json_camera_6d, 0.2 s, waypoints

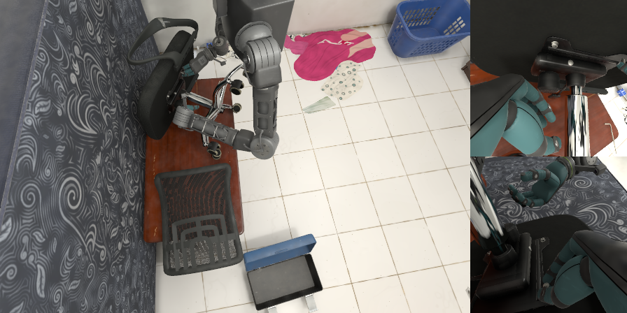R -252 -420 1374, -82 19 54, -28 69 -67, 0, tips 15 36 125, 16 59 126, 7 44 74, -10 40 66. L -201 -238 1331, 52 -33 78, 83 -3 -56, 22, tips 15 -29 124, 21 -66 126, 4 -66 125, -12 -66 122. Base. Camera 1839, 1 -34 -94
{"right": {"position": [-0.252, -0.420, 1.374], "rotation": [0.501, 0.698, 0.511, -0.283, 0.690, -0.666], "gripper": 0.000, "thumb": [0.015, 0.036, 0.125], "index": [0.016, 0.059, 0.126], "middle": [0.007, 0.044, 0.074], "ring": [-0.010, 0.040, 0.066]}, "left": {"position": [-0.201, -0.238, 1.331], "rotation": [-0.206, -0.944, -0.259, 0.826, -0.026, -0.563], "gripper": 0.022, "thumb": [0.015, -0.029, 0.124], "index": [0.021, -0.066, 0.126], "middle": [0.004, -0.066, 0.125], "ring": [-0.012, -0.066, 0.122]}, "base": [0.000, 0.000, 0.000]}

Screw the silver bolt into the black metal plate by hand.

{"right": {"position": [-0.253, -0.420, 1.375], "rotation": [0.479, 0.756, 0.447, -0.257, 0.607, -0.752], "gripper": 0.000, "thumb": [0.015, 0.038, 0.124], "index": [0.017, 0.055, 0.126], "middle": [0.007, 0.044, 0.074], "ring": [-0.010, 0.040, 0.066]}, "left": {"position": [-0.201, -0.239, 1.331], "rotation": [-0.206, -0.944, -0.259, 0.826, -0.026, -0.563], "gripper": 0.022, "thumb": [0.015, -0.028, 0.124], "index": [0.021, -0.066, 0.126], "middle": [0.004, -0.066, 0.124], "ring": [-0.012, -0.066, 0.122]}, "base": [0.000, 0.000, 0.000]}
